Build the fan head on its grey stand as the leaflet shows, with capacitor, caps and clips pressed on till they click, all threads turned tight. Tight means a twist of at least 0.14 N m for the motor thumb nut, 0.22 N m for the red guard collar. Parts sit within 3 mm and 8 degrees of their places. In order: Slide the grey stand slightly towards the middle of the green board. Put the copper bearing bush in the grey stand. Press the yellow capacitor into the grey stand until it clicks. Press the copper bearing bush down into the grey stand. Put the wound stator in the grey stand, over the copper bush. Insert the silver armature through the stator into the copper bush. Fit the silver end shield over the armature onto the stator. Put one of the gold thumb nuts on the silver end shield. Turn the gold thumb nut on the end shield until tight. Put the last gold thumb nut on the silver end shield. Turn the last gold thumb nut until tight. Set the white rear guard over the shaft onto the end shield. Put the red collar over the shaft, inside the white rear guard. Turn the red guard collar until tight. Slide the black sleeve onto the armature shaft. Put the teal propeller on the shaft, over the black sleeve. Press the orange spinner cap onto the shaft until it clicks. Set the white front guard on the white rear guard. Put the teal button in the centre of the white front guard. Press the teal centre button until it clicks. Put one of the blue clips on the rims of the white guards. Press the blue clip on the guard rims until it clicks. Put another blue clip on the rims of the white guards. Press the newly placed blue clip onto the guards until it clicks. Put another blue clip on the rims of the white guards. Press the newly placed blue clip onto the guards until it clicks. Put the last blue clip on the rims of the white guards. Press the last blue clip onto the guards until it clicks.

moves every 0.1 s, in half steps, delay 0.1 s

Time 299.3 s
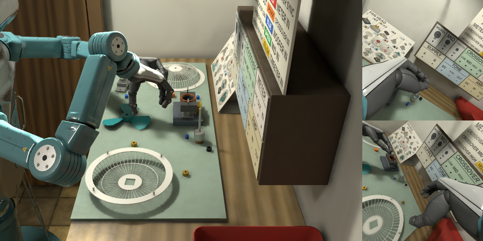C532 R483640491500600500586500551067t515506624i524588625m506588625e439639430 L487656562550521416414500449000t515457624i524449625m507447625e393664640

hold
hold
hold
hold
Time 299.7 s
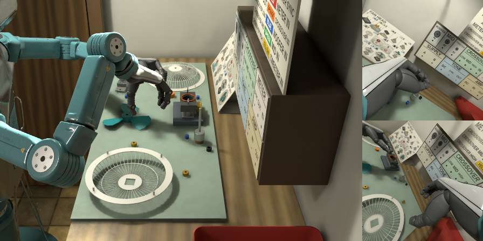C532 R484640492500600500586500551067t515506624i524588625m506588625e439639430 L488657563550521416414500449000t515457624i524449625m507447625e394664641

hold
R502498504 L500508491500496500500t501498499
R501498506 L497516477497492499500t500503500i500498500m500497500
L496528457496484497500t500510501i501490501m500491501
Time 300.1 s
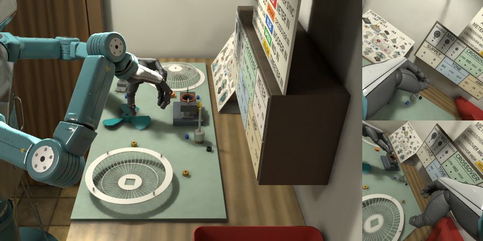C532 R484640492500600500586500551067t515506624i524588625m506588625e439639431 L488658561551521417415500448000t515457624i524449625m507447625e394667639

L496540439495476496500t500515501i501486501m500487501
L494550422493468495500i500488500m500490500e524584402
L494558413492464493500e521582382
L494560409492462493500e513574368
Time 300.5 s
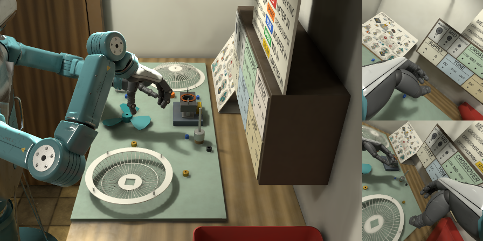C532 R484640492500600500586500551067t515506624i524588625m506588625e439639431 L487667548567516427426500432021t515471625i524435626m507435625e399683619

L493560407494464492500e506560362
L493554416495466491500e500542372
R500500500 L494548431496472493500e504518397
L495536455498482496500e508502440
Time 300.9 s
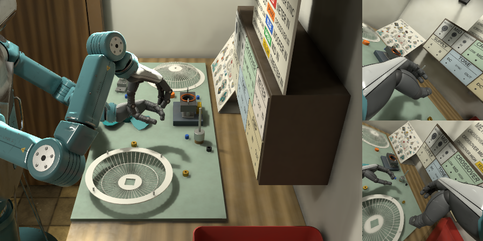C532 R484640492500600500586500551067t515506624i524588625m506588625e439639431 L487679530584509446446500416024t515473625i524434626m507434625e399692593

L499526480499492498500e506496477
L500514496e503496496
hold
hold
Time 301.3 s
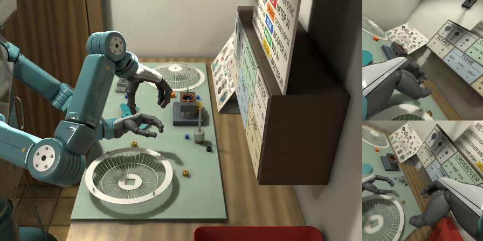C532 R484640492500600500586500551067t515506624i524588625m506588625e439639431 L486683526587507451451500413024t515473625i524434626m507434625e400692590

hold
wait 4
L503502501
hold
hold
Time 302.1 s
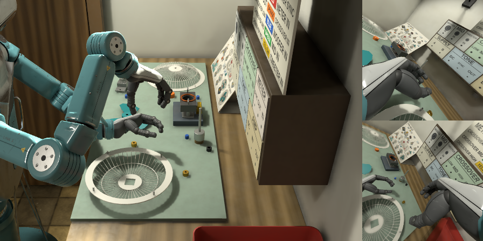C532 R484640492500600500586500551067t515506624i524588625m506588625e439639431 L487684527587507451451500413024t515473625i524434626m507434625e400692590

hold
L500494500
L501486502e513486507
L509478509e522472518
L520476521e525466523
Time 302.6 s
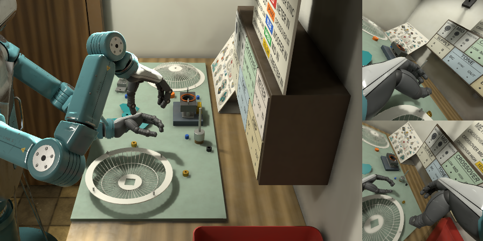C532 R484640492500600500586500551067t515506624i524588625m506588625e439639431 L487682527587507451451500413024t515473625i524434626m507434625e403689592

L534484536
L547494548e499500521
L559500560e492508520
L565502566e493506517
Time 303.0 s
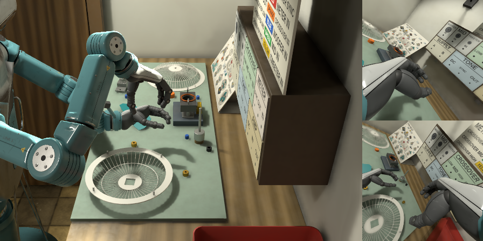C532 R484640492500600500586500551067t515506624i524588625m506588625e439639431 L495679535587507451451500413024t515473625i524434626m507434625e404687597

L568500571e499498516
L564504568e505490515
L555514555e504492507
L541526537
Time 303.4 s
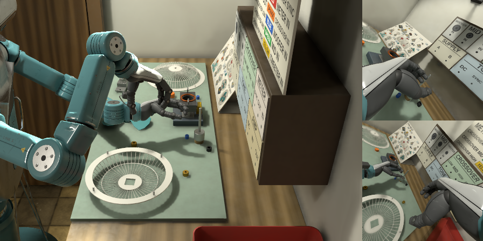C532 R484640492500600500586500551067t515506624i524588625m506588625e439639431 L509680549587507451450500413024t515473625i524434626m507434625e404686600

L534528510
L531518491e517484471
L526508485e518480473
L517502489e512486480
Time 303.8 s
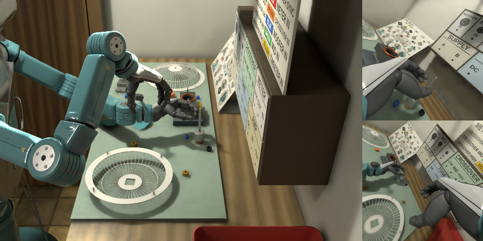C532 R484640492500600500586500551067t515506624i524588625m506588625e439639431 L517684551587507451450500413024t515473625i524434626m507434625e407683595

Le506494490
hold
hold
L500500500t500495500i500503500m500503500
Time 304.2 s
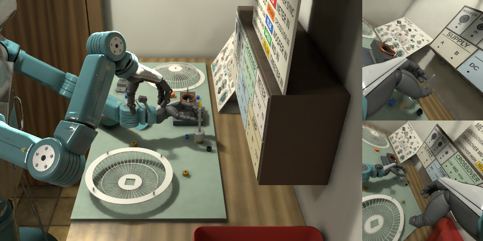C532 R484640492500600500586500551067t515506624i524588625m506588625e439639431 L518685550587507451451500413024t515473625i524434626m507434625e407682594

Lt500493500i500506500m500505500
Lt500493500m500505500
Lt500494500i500506500m500505500
Lt500494500i500500499m500505500
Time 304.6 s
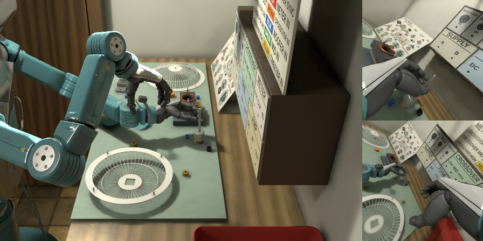C532 R484640492500600500586500551067t515506624i524588625m506588625e439639431 L518685550587507451451500413011t515465625i524440626m507439625e407682594

Lt500494500i500499500m500505500
Lt500494499m500505500
Lt500497498i499502499m500501499
Lt501495497i499505498m499501498
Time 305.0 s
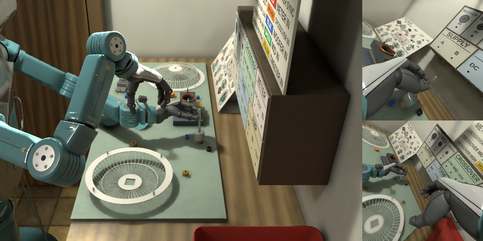C532 R484640492500600500586500551067t515506624i524588625m506588625e439639431 L518685550587507451451500413002t515458624i524439625m507444625e407682594

Li499504499
hold
Li500501500m500501500
Lt500498500i500501500m500502500
Lt500497499i500502499
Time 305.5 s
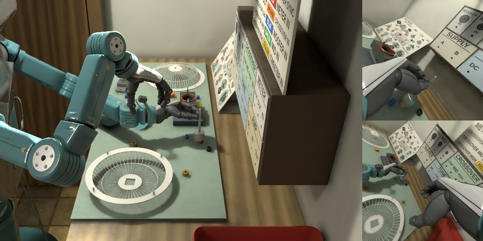C532 R484640492500600500586500551067t515506624i524588625m506588625e439639431 L518685550587507451451500413000t516455622i523443624m506444624e407682594

Lt500496499m500503499
Li500502499
Lt501495498m500503498
Lt500496499
Lt500502500i500499500m500499499
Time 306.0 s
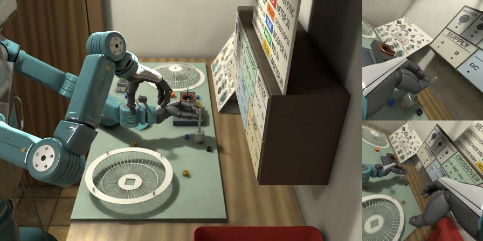C532 R484640492500600500586500551067t515506624i524588625m506588625e439639431 L518685550587507451451500413000t516453622i523444624m506445624e407682594

Lt500512502i500494501m500493501
Lt499518502i500491501m500489501
Lt499516502i500492501m500490502
hold
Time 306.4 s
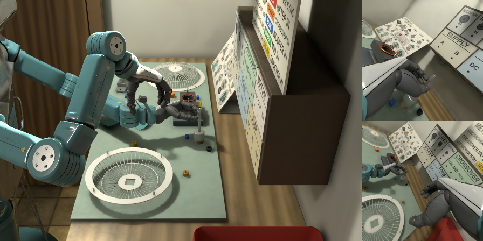C532 R484640492500600500586500551067t515506624i524588625m506588625e439639431 L518685550587507451451500413019t515469624i524435625m506435625e407682594

Lm500498500
hold
hold
L494498505
L485496510
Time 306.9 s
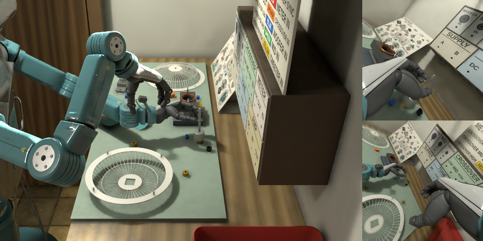C532 R484640492500600500586500551067t515506624i524588625m506588625e439639431 L518684550587507451451500413024t515473624i523434625m506433625e407683594

L478484514
L472474516
L463486521
L458504524
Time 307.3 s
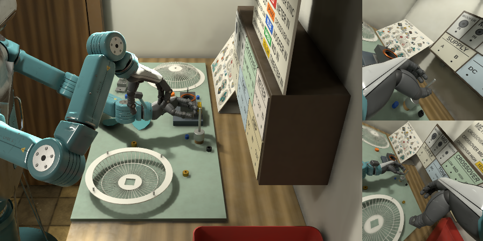C532 R484640492500600500586500551067t515506624i524588625m506588625e439639431 L513681553587507451451500413024t515473624i523434625m506433625e404685601

L471514517499500498500
L488516506
hold
L500504500
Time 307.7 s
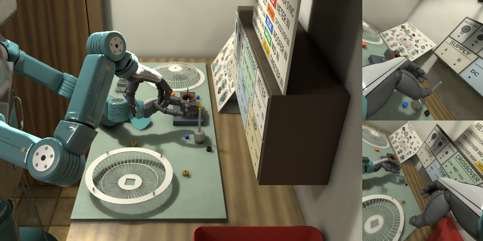C532 R484640492500600500586500551067t515506624i524588625m506588625e439639431 L508684556587507451451500413024t515473624i523434625m506433625e401689604

hold
hold
L505500497
L513502495
L526504489
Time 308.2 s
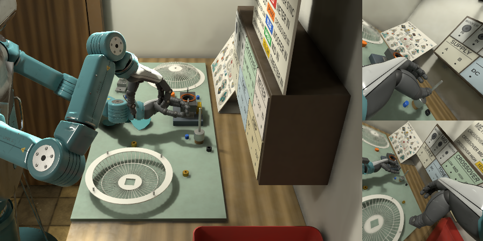C532 R484640492500600500586500551067t515506624i524588625m506588625e439639431 L508684556587507451451500413024t515473624i523434625m506433625e401688603

L537506485
L544506480
L541504479501498502500
L529502483
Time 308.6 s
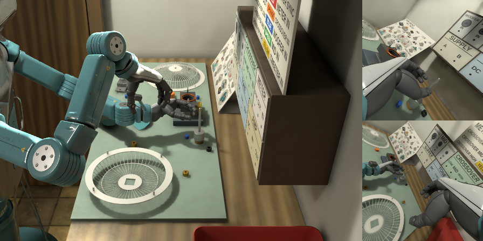C532 R484640492500600500586500551067t515506624i524588625m506588625e439639431 L516685552587507451451500413024t515473624i523434625m506433625e406684595

L518502491500500500500
L507502496
hold
hold
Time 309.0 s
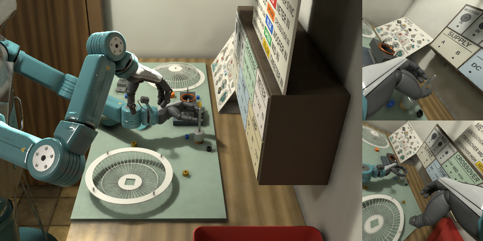C532 R484640492500600500586500551067t515506624i524588625m506588625e439639431 L520685550587507451451500413024t515473624i523434625m506433625e407683592

L500500500t500496500i500502500m500502500
Lt500494500i500504500m500504500
Li500504500
Lt500495500i500504500m500504500
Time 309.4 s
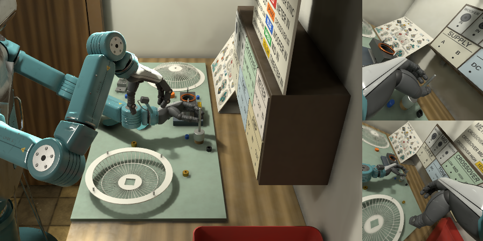C532 R484640492500600500586500551067t515506624i524588625m506588625e439639431 L520685550587507451451500413016t515468624i524437625m506436625e407683592

Lt500496500i500504500m500504500
Lt500496500i500505500m500504500
Lt500495500i500505500m500504500
Lt500495500i500505500m500504500
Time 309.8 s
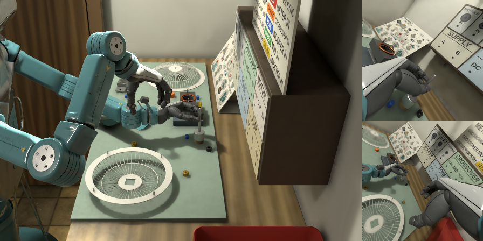C532 R484640492500600500586500551067t515506624i524588625m506588625e439639431 L520685550587507451451500413006t515463625i524442626m506441625e407683592

Lt500499500i500499500m500504500
Lt500498499i500502499m501500500
Lt501493498i499504499m500501499
Lt501489496i499506498m500503498
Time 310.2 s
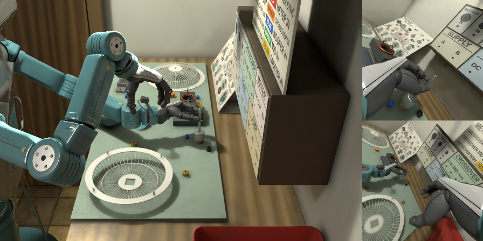C532 R484640492500600500586500551067t515506624i524588625m506588625e439639431 L520685551587507451451500413005t515462625i524443626m507442625e407683592

Lt501487496i499507498m499505498
Lm500505498
hold
Lt501489496i498507497
hold
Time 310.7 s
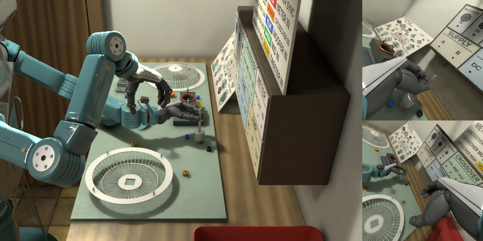C532 R484640492500600500586500551067t515506624i524588625m506588625e439639431 L520685550587507451451500413003t515460624i524443626m507443625e407683592

hold
L500496500
L500490500e505492506
L500486500e509488509
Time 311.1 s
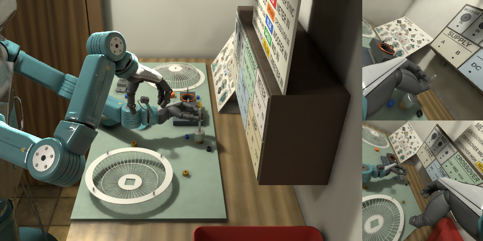C532 R484640492500600500586500551067t515506624i524588625m506588625e439639431 L520685550587507451451500413003t515461624i524443625m507443625e407682592

L500486500e506488508
L501492502e505494504
L500494500
hold
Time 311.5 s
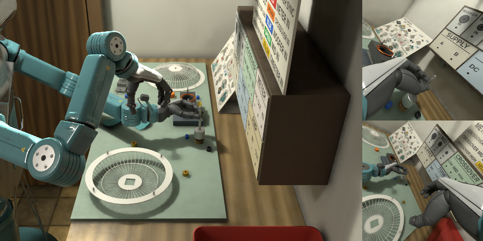C532 R484640492500600500586500551067t515506624i524588625m506588625e439639431 L520683550587507451451500413003t515461624i524443625m507443625e408681593

hold
hold
L500494500t502489496m499505497
L500484500e506488508
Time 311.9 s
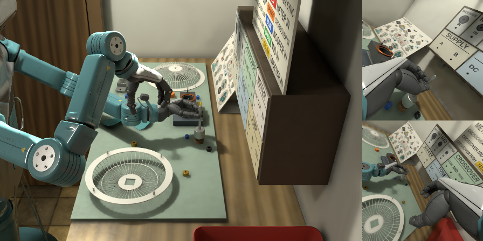C532 R484640492500600500586500551067t515506624i524588625m506588625e439639431 L520683550587507451451500413002t515461624i524443625m507443625e408681593

L500470500e512478514
L500458500e514470518
L500442500e517464520
L499428503e513472516
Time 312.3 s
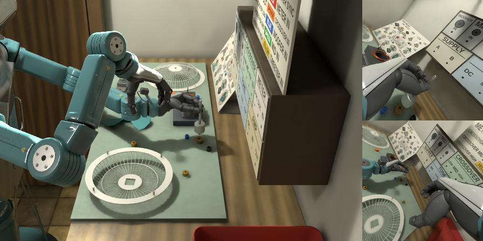C532 R484640492500600500586500551067t515506624i524588625m506588625e439639431 L520674550587507451451500413003t515461624i524444625m506443624e411675597

L497416508e505486509
L495410521
L489426548
L484450575
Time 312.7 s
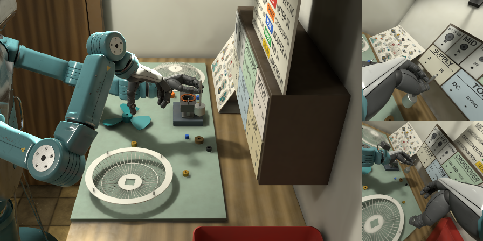C532 R484640492500600500586500551067t515506624i524588625m506588625e439639431 L519657555587507451451500413002t515461624i524443625m506443624e412671602

L479474591e477500579
L477490597
L477498597
L479502596
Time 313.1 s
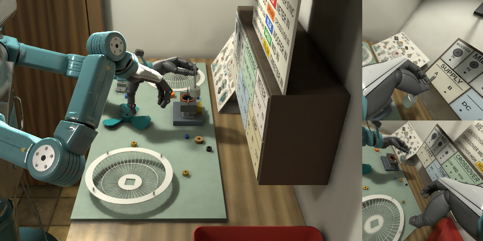C532 R484640492500600500586500551067t515506624i524588625m506588625e439639431 L514654576587507451451500413002t514461624i523444625m506443624e406672618

L481508586
L484516571e464526536
L490528546e471530517
L495536525t503488496i499506498m500504499
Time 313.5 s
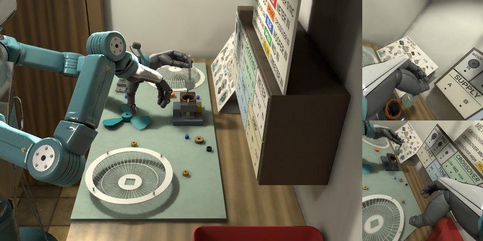C532 R484640492500600500586500551067t515506624i524588625m506588625e439639431 L511657591587507451451500413002t514461624i523444625m506443624e398677627

L498528510
L499518503
L500508500
hold
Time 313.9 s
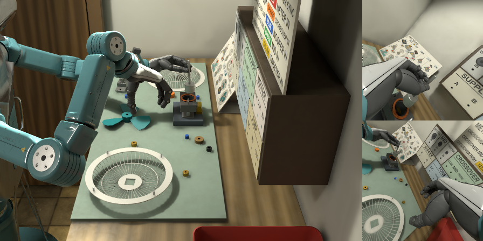C532 R484640492500600500586500551067t515506624i524588625m506588625e439639431 L511662592587507451451500413002t515461624i524444625m506443625e396679627

hold
hold
hold
hold
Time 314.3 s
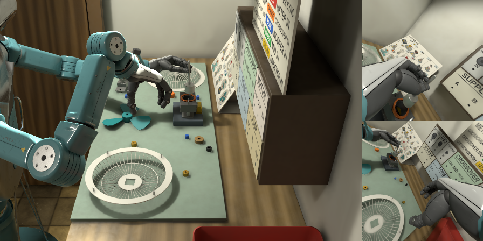C532 R484640492500600500586500551067t515506624i524588625m506588625e439639431 L511662592587507451451500413002t515461624i524444625m506443625e396679627

L499498498
hold
L499498498
hold
hold
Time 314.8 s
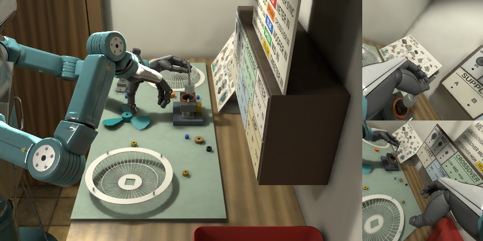C532 R484640492500600500586500551067t515506624i524588625m506588625e439639431 L511662592587507451451500413002t515461624i524444625m506443625e396679627

L497504499499500503500
L495512498498500505500
L496516500
L498516501
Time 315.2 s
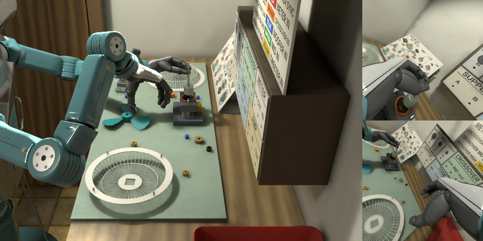C532 R484640492500600500586500551067t515506624i524588625m506588625e439639431 L510664592587509451451498413002t515461624i524444625m506443625e396680627

L501520502t504488496m499505498
L500524500
L499520498
L499514498
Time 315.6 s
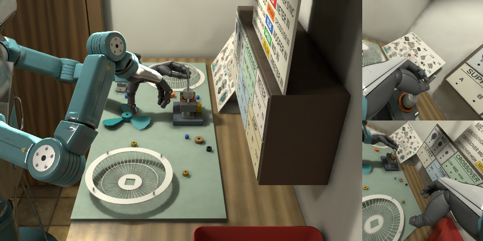C532 R484640492500600500586500551067t515506624i524588625m506588625e439639431 L510669592587509451451498413002t515461624i524443625m506444625e395683626

L500512500e495512491
L500510500e496516488
Le496512493
L500508500501500502500
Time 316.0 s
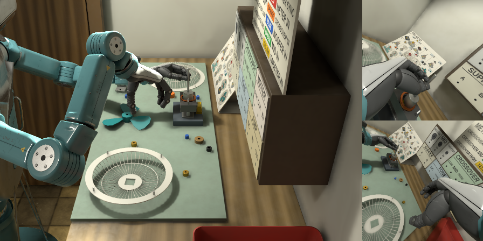C532 R484640492500600500586500551067t515506624i524588625m506588625e439639431 L510670592587509451451498413000t518456623i523445625m506446624e394685624

L500502500t499493497m500501499
L500500500t498499500i500502500m501498501
Lt498504502i500498501m501499502
Lt499502502m501501502
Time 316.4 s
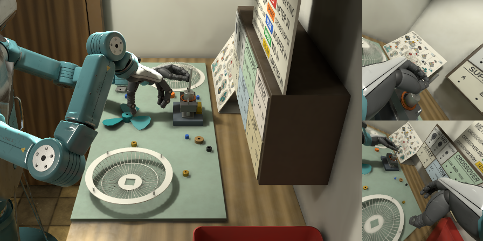C532 R484640492500600500586500551067t515506624i524588625m506588625e439639431 L510671592587509451451498413000t516456623i524445625m506446624e394685624

Lm500503501
Lt500499500i500503500m499500500
Lt500495498i500505499m500501499
hold
